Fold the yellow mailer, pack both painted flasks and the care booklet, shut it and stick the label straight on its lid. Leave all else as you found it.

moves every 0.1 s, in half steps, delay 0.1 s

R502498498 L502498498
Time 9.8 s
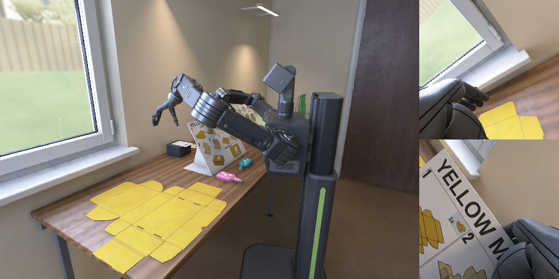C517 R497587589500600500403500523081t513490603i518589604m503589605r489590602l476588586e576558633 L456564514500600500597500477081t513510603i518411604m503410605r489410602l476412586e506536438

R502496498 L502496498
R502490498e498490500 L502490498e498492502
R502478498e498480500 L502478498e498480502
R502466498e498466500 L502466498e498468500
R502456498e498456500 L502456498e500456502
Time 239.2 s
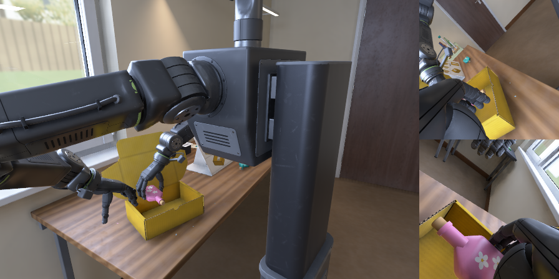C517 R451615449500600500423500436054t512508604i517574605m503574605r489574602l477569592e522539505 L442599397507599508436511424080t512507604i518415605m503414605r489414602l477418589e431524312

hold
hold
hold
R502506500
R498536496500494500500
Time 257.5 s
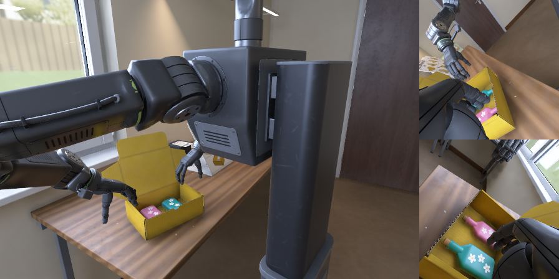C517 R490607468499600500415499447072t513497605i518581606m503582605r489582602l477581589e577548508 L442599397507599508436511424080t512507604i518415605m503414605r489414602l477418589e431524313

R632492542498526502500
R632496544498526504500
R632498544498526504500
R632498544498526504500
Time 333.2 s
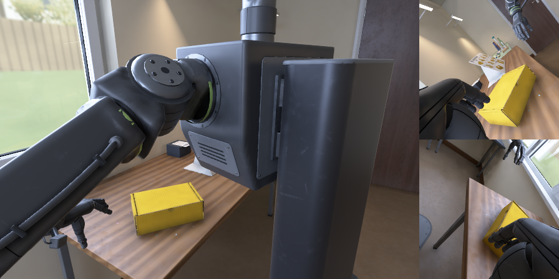C517 R535605455498600506410501456080t513493604i517586605m503586605r489586602l476585587e618522465 L434598378515591539468542415080t513507604i518414605m504414605r490414602l477415587e449544280

R433552422540504521500e494638463
R432550426540506523500e502660428
R434546430538506523500e515690357
R441544439536508520500e516700262
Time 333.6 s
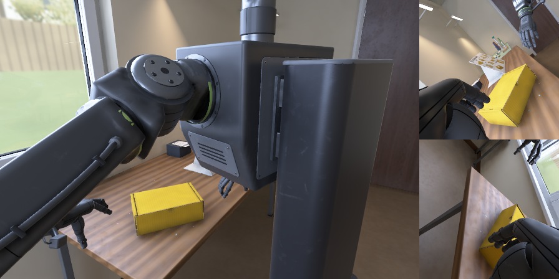C517 R525613444489596525410500457080t513494604i517586605m503586605r489586602l476585587e617539461 L433598378515591539468542415080t513507604i518414605m504414605r490414602l477415587e449544280

R450544444534508516500e495686177
R462548449535508512500e456636134
R468554464537508510500e425580179
R467562490539506511500e416540273
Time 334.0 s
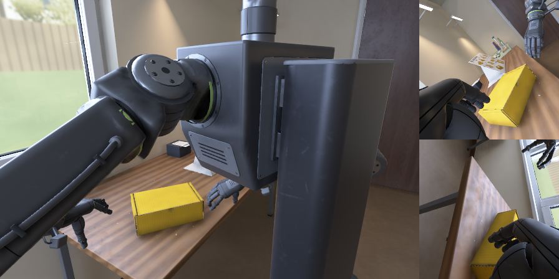C517 R514621435479587545408498461080t513494604i517586605m503586605r489586602l476585587e613573404 L434598378515591539468542415080t513507604i518414605m504414605r490414602l477415587e449544280

R464568518543504513500e426524375
R463570538543502515500e442522447
R468558547537498514500e460524495
R478538550527494511500e477522525
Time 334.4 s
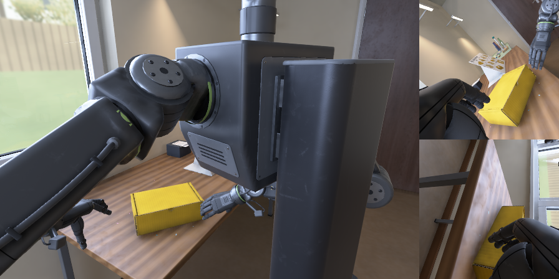C517 R508631439474572564407500462080t513494604i517586605m503586605r489586602l476585587e603577389 L433598378515591539468542415080t513507604i518414605m504414605r490414602l477415587e449544280

R488518553515486508500e497518556
R498508554508480503500e514510586
R501502559502474502500e527502614
R501500561500472500500e530494636
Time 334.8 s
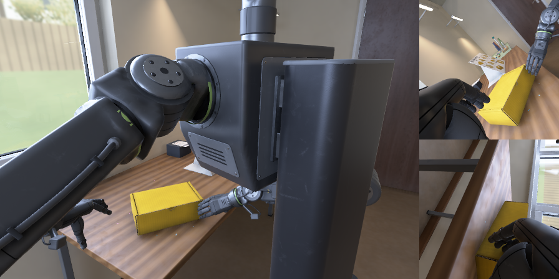C517 R506633447466567566411500455080t513494604i517586605m503586605r490587602l476585587e603579396 L433598378515591539468542415080t513507604i518414605m504414605r490414602l477415587e449544280

R499500560500472500500
R497500558500472500500
R498500554500474500500r500499500
R496500550498476500500
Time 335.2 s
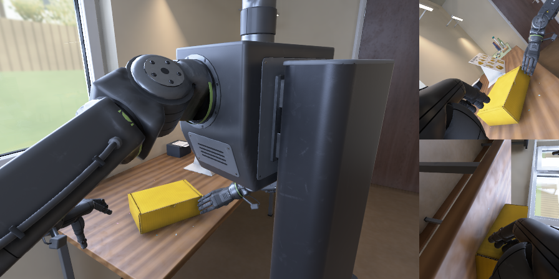C517 R505633457455566559421500439080t513493604i517586605m503586605r490587602l476585587e608576425 L433598378515591539468542415080t513507604i518414605m504414605r490414602l477415587e449544280

R495500546498478500500
R495500542498478500500r499499500
R511492525496484496500
R534482498493490491500e521454545
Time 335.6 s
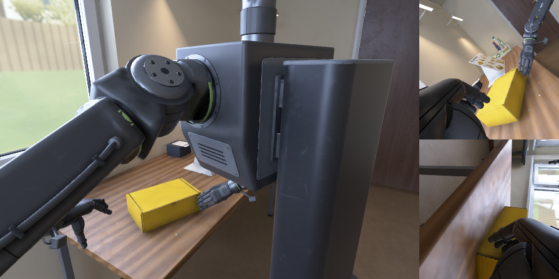C517 R504633464448567553429500430080t513493604i517586605m503586605r489586602l476585587e607568445 L433598378515591539468542415080t513507604i518414605m504414605r490414602l477415587e449544280

R551466478484498486500e542460505
R555454474476506481500e547462491 L502498498
R556446482470512478500r500501500e545460493
R555442490467516474500e540454503
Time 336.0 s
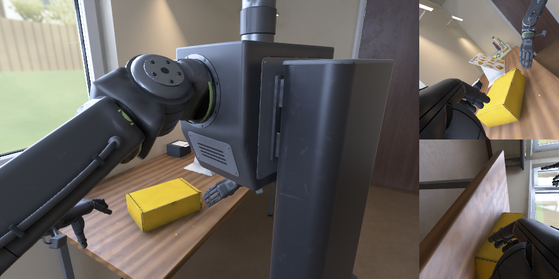C517 R512628461454576546428499430080t513493604i517586605m503586605r489585602l476585587e612563445 L433598378515591539468542415080t513507604i518414605m504414605r490414602l477415587e449544281

R553440494465518474500e537448514
R553440496463520474500e531440524
R553440496463520474500
R555440496463520474500
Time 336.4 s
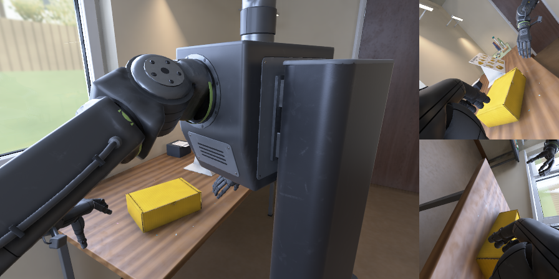C517 R522617459473591532420497440080t513493604i517586605m503586605r489586602l476585587e620552448 L433598378515591539468542415080t513507604i518414605m504414605r490414602l477415587e449544281

R555440496463518474500
R555440498463518472500
R555440498463518472500
R551442498463518474500e503394545
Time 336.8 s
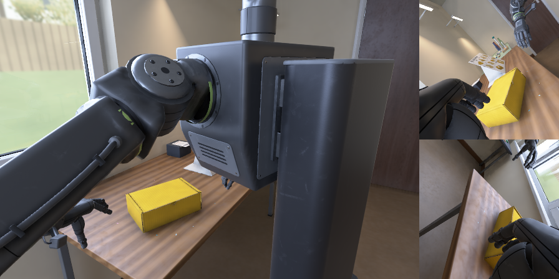C517 R531609458488598516415498448080t513493604i517586605m503586605r489586602l476585587e622541454 L434598378515591539468542415080t513507604i518414605m504414605r490414602l477415587e449544281

R541454497470516478500e508434517
R525472497e508474499
R512486497491504493500e507498493
Re500502498
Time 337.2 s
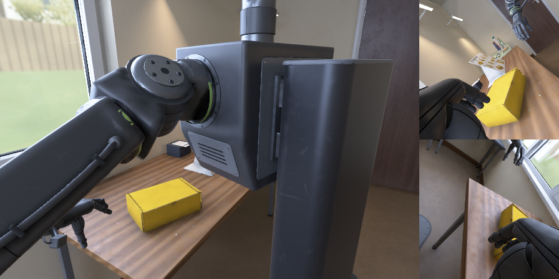C517 R537602457500600501410500456080t513493604i517586605m503586605r489586602l476585587e624528458 L433598378515591539468542415080t513507604i518414605m504414605r490414602l477415587e449544281

hold
hold
hold
B503497499
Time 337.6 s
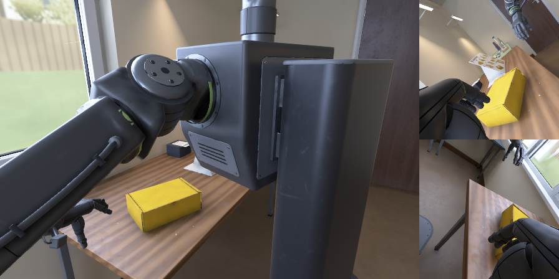C517 R537602457500600500411500455080t513493604i517586605m503586605r489586602l476585587e624529458 L433598378515591539468542415080t513507604i518414605m504414605r490414602l477415587e449544280

B507492498
B513487497
B518481496
B523475495
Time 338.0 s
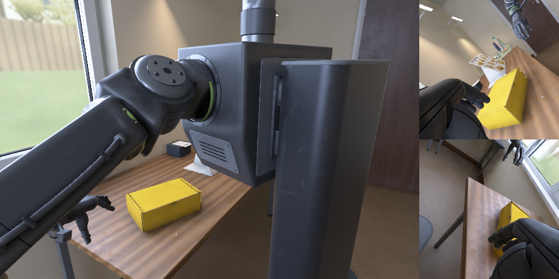C517 R539601464500600500410500456080t513493604i517586605m503586605r489586602l476585587e625529464 L434598386515591540468542415080t513507604i518414605m504414605r490414602l477415587e449544288

B528470493
B532466492
B536462491
B540458491
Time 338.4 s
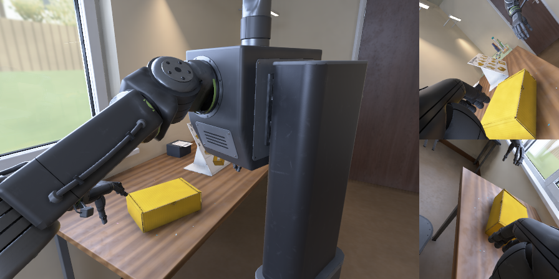C517 R543602483500600500409500458080t513493604i517586605m503586605r489586602l476585587e629529481 L437598407516591539466542416080t513507604i518414605m504414605r490414602l477415587e449544310

B543454490
B545451489
B547449488
B549448488
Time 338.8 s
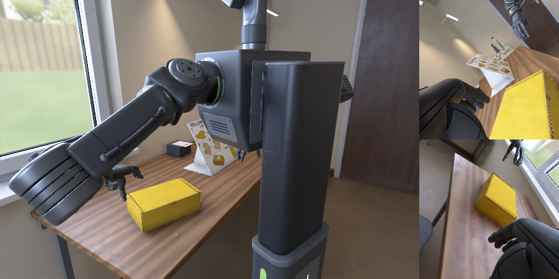C517 R550602511500600500408500461080t513493604i517586605m503586605r489586602l476585587e636529506 L441598439517591538463542417080t513507604i518414605m504414605r490414602l477415587e451544340

B549447488
B550446488
B550446488
B549448488
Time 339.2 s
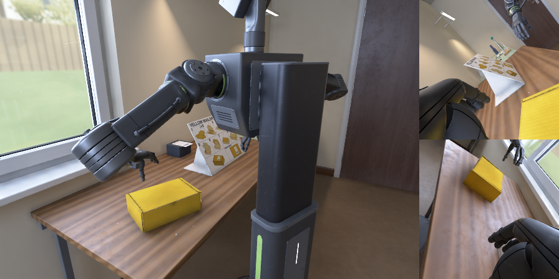C517 R559602541500600500407500464080t513493604i517586605m503586605r489586602l476585587e645529533 L448598473519591538460542418080t513507604i518414605m504414605r490414602l477415587e453544374

B547449488
B545451489
B543454490
B540457490
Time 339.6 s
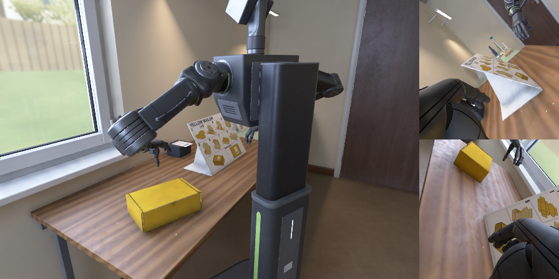C517 R568602569500600500405500467080t513493604i517586605m503586605r489586602l476585587e653529558 L455598505520591537457542420080t513507604i518414605m504414605r490414602l477415587e457544405

B537461491
B533465492
B529470493
B524475494
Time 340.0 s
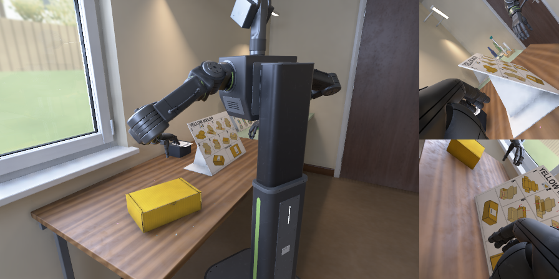C517 R575602589500600500405500470080t513493604i517586605m503586605r489586602l476585587e660529576 L460598528521591536455542421080t513507604i518414605m504414605r490414602l477415587e460544428

B519480496
B513485497
B508491498
hold
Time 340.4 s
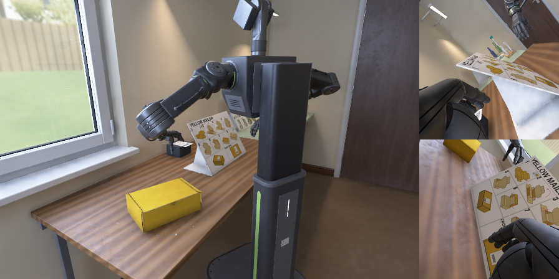C517 R579602598500600500404500471080t513493604i517586605m503586605r489586602l476585587e664529583 L463598537521591536455542421080t513507604i518414605m504414605r490414602l477415587e462544438

hold
hold
Lm500502500
Lt500501500i498499500m500516498r500508501l500502501
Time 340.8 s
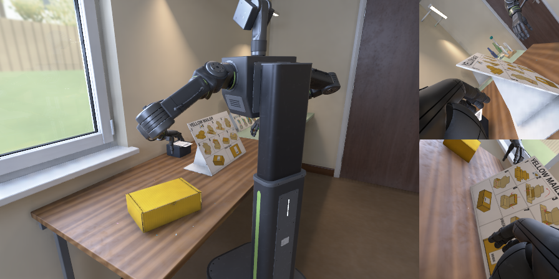C517 R578602597500600500404500471080t513493604i517586605m503586605r489586602l476585587e663529584 L463598537521591536455542421080t513507604i518414605m504414605r490414602l477415587e462544438

Lt500503499i497498499m500536486r500534494l501519505
Lt500503499i496497499m501544467r501548474l505544495
Lt500503499m502531464r502539458l506549472
Li498497499r501519462l504531461
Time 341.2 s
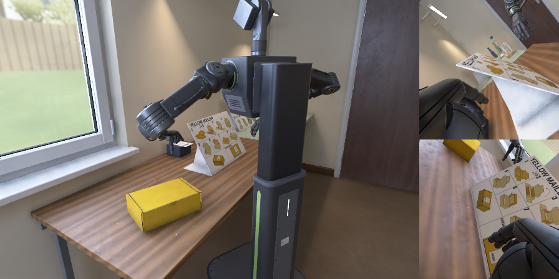C517 R579602598500600500404500471080t513493604i517586605m503586605r489586602l476585587e663529584 L463598537521591536455542421061t513510604i514412604m504461576r491462577l481459582e462544438

Ll501509470
Lm500501495r501501493l500498487
Lt500497501m500500496r501500497l500499495
L486502516506498497500t500489501i500506501
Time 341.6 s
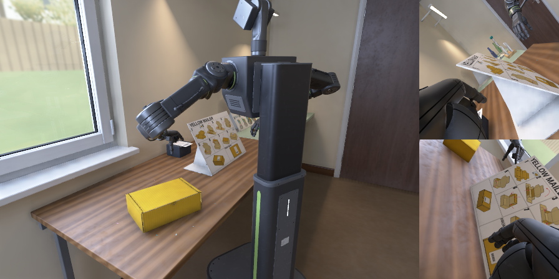C517 R579602598500600500404500471080t513493604i517586605m503586605r489586602l476585587e663529584 L463598537521591536455542421061t513510603i513411604m505464564r492467556l482467552e462544438

L463506544519496490500t500484501i500511501
L444510570528494485500i500512501
L432512585534492482500t500489500i500509500
L439514592536492482500t500488500i500510500
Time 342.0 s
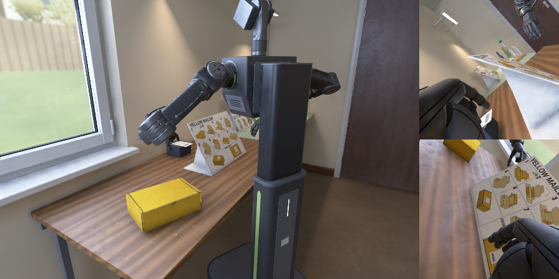C517 R579602598500600500404500471080t513493604i517586605m503586605r489586602l476585587e664529584 L457599545525585546459552425039t513495604i513424606m505463563r492466556l482467551e462551443

L455514595538490482500t500488500i500511500e515596596
L478516602538490482500t500495500i500510500e525590600
L502516605538488482500t500498500i500504500e535586601
L518518609540488483500t500498500i500505500e546582606
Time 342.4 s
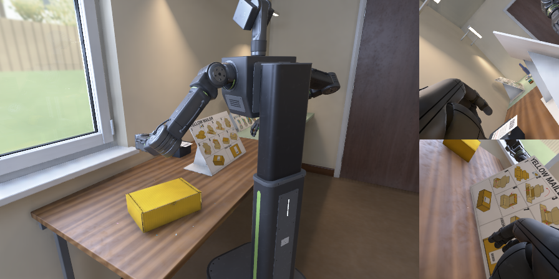C517 R578602598500600500404500471080t513493604i517586605m503586605r489586602l476585587e663529584 L450601562531570564469571437022t513484605i513436606m505463563r492466555l482467550e464568458

L525518610540488485500t500501500i500502500
L527528598532490488500t501491498i501513497m500500499r500500499l500500499
L525540577519494492500t500498500i500501500m500500499r499500500
L523552559m499500500
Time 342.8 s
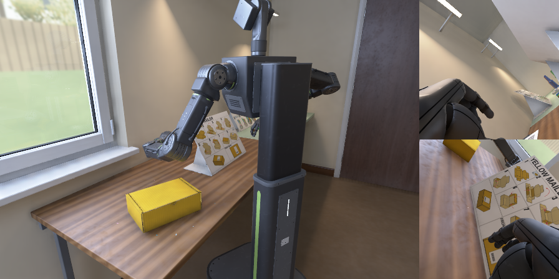C517 R579602598500600500404500471080t513493604i517586605m503586605r489586602l476585587e663529584 L454606581533551579480586453013t513479604i513444604m505463562r492466555l482467550e473582480

L521558549i499495501m500500501
L519560544
L519560544
L516548536
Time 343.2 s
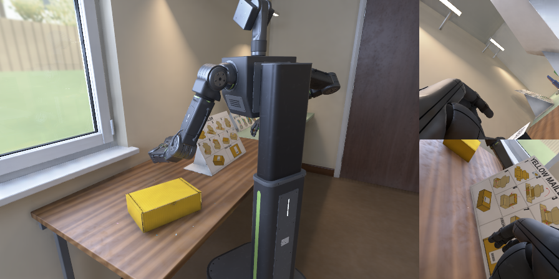C517 R579602598500600500404500471080t513493604i517586605m503586605r489586602l476585587e664529584 L457614589533550580481587454018t513482605i513439606m505463563r491467555l482467550e476584489

hold
L505510507
hold
hold
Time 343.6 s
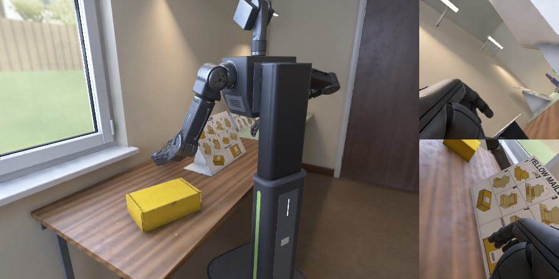C517 R579602598500600500404500471080t513493604i517586605m503586605r489586602l476585587e664529583 L459619593533550580481586454018t513482605i513439606m505463563r491467555l482467550e477584496

hold
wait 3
L498500500
hold
hold
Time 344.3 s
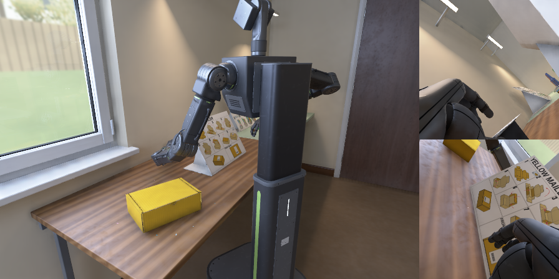C517 R579602598500600500404500471080t513493604i517586605m503586605r489586602l476585587e664529584 L459619593533550580481586453018t513482605i513439606m505463563r491467555l482467550e477584496

hold
L500500502t500498500i500501500
L506504515i500502500
L512508532
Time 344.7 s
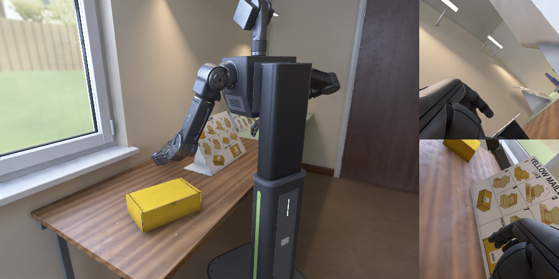C517 R579602598500600500404500471080t513493604i517586605m503586605r489586602l476585587e664529584 L458620593533550580481586453017t513481605i513440606m505463563r491467555l482467550e477584497

L517510542
L519508544
L517504540
L516500536
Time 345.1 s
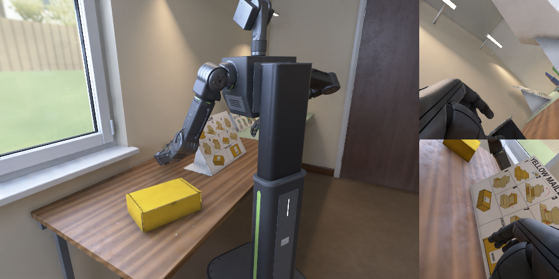C517 R579602598500600500404500471080t513493604i517586605m503586605r489586602l476585587e664529584 L462621601533550580481586454015t513480605i513441606m505463563r491467555l482467550e478584505

L514500532
L515498530
L510500521
hold
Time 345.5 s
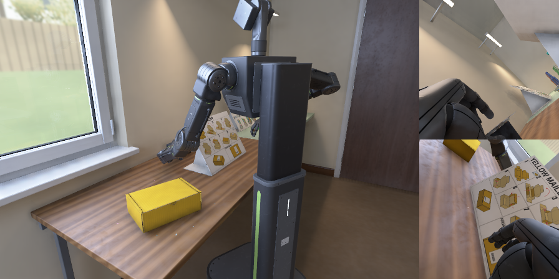C517 R579602598500600500404500471080t513493604i517586605m503586605r489586602l476585587e664529583 L464622606533550580481586453015t513480605i513441606m505463563r491467555l482467550e479583509

hold
hold
hold
Lt500495500i500506500
hold
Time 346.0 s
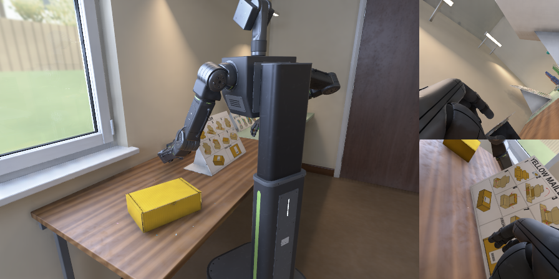C517 R579602598500600500404500471080t513493604i517586605m503586605r489586602l476585587e664529583 L464622607533550580481586453014t513479605i513442606m505463563r491467555l482467550e479583510

Lt500495500i500506500
Lt500495500i501506500
Lt500495500i501506500
Lt500495500i501506500
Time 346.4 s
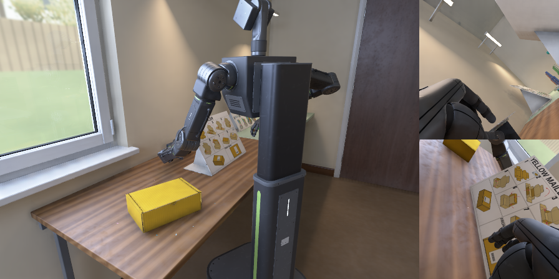C517 R579602598500600500404500471080t513493604i517586605m503586605r489586602l476585587e664529583 L464622607533550580481586453004t513473605i513449606m505463563r491467555l482467550e479583510

Lt499495500i500506500
Lt499495500i500506500
Lt500495500
Lt500497499i501504499
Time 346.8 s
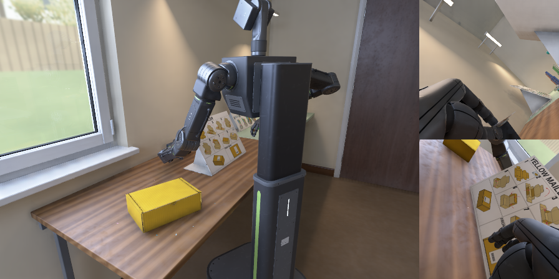C517 R579602598500600500404500471080t513493604i517586605m503586605r489586602l476585587e664529583 L464622607533550580481586453000t512467605i514454606m505463563r491467555l482467550e479583510

Lt501495498i502509497m500500498r500500499
Lt501495498m500500497r501500497l501500498
Li501509497
Lm500500497l501500498
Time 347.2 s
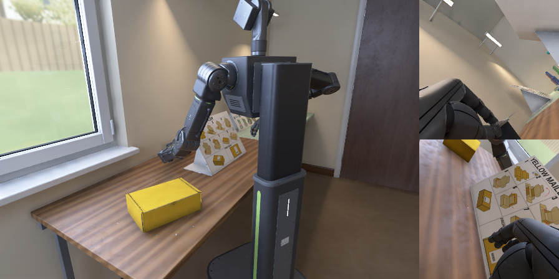C517 R579602598500600500404500471080t513493604i517586605m503586605r489586602l476585587e664529583 L464621607533550580481586453000t513466604i514455606m505463560r492467553l482467548e479583510

Li501508497m500500497r500500498l500500498
hold
Lm500500498r499499498
hold
Ll500499499
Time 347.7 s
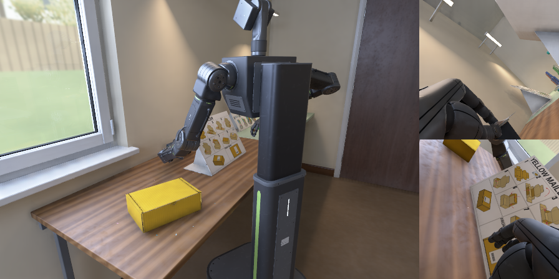C517 R579602598500600500404500471080t513493604i517586605m503586605r489586602l476585587e664529583 L464621607533550580481586453000t513466604i514455606m505463556r491466550l482466545e479583510

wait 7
L503488494
L505474493e499506472
L507464493m500500499r500499499e498506464
L509458489e498506462
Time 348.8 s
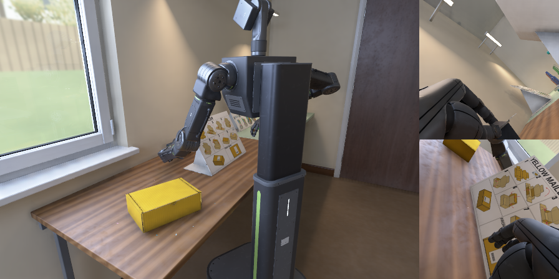C517 R579602598500600500404500471080t513493604i517586605m503586605r489586602l476585587e664529583 L464620607533551580481586453000t512466604i514456605m505463556r491466550l482466545e479584508

L512450487t502495498e499506458
L513442489
L515436490
L515438490
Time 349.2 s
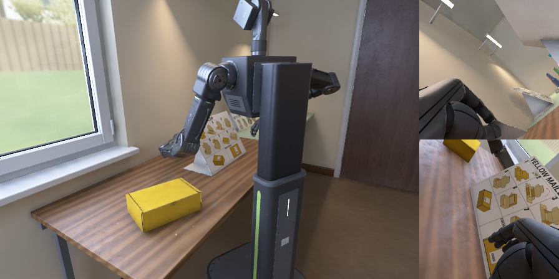C517 R579602598500600500404500471080t513493604i517586605m503586605r489586602l476585587e663528584 L466611605533551580481586453000t513466604i514457605m505463556r491465550l482466545e478585499

L513454489
hold
hold
hold
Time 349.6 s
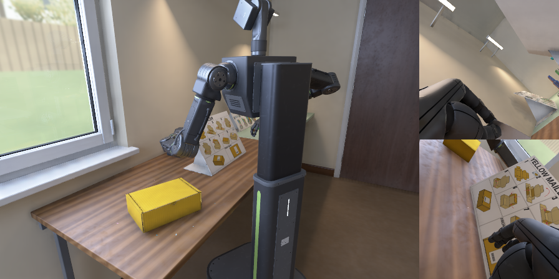C517 R579602598500600500404500471080t513493604i517586605m503586605r489586602l476585587e663528584 L468604604533551580481586453000t513466604i514457605m505463556r491465550l482466545e478585495

hold
L482490466
L465482434
L452476408e477488423
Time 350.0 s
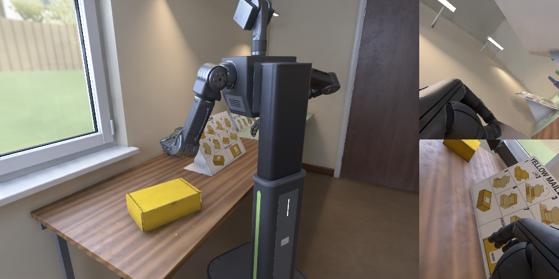C517 R579602598500600500404500471080t513493604i517586605m503586605r489586602l476585587e663528584 L467603602533551580481586453000t513466604i514457605m505463556r491465550l482466545e477585491

L449474399e477484419
L448478393502502500500e477478419
L450482390500506500500
L451486386500508500500
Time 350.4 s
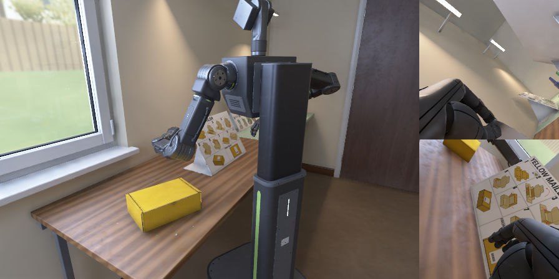C517 R579602598500600500404500471080t513493604i517586605m503586605r489586602l476585587e663528584 L458600585533551580480586453000t513466604i514457605m505463556r491465550l482466545e474581477

L453486384500510500500t502495498i500505498
L455488382500510500500
L460488381498510500500e484464432
L476492378498510500500e492462427
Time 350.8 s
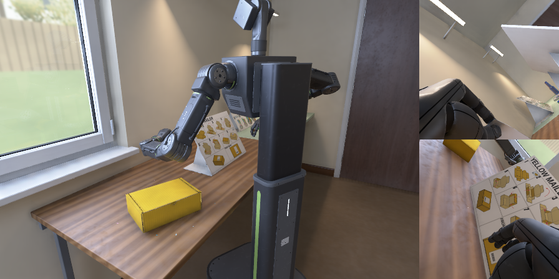C517 R579602598500600500404500471080t513493604i517586605m503586605r489586602l476585587e663528584 L451598566536551578478586454000t513467604i514457605m505463556r491465550l482466545e471576465

L492492376498508500500e505462420
L507494374498508500500e517462419
L512494381498506502500e523464424
L510496415e516472448
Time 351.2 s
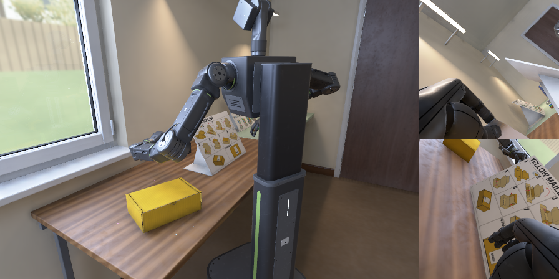C517 R579602598500600500404500471080t513493604i517586605m503586605r489586602l476585587e663528584 L449596545539553575476585453000t513467604i514457605m505463556r491465550l482466545e473570452

L506498452500504500500e509486475
L502500484e501496494
hold
hold
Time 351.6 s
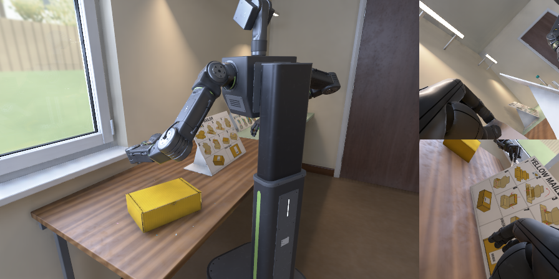C517 R579602598500600500404500471080t513493604i517586605m503586605r489586602l476585587e663528584 L450596537540553575474585454000t513467604i514457605m505463556r491465550l482466545e474568449

hold
hold
hold
L502500498
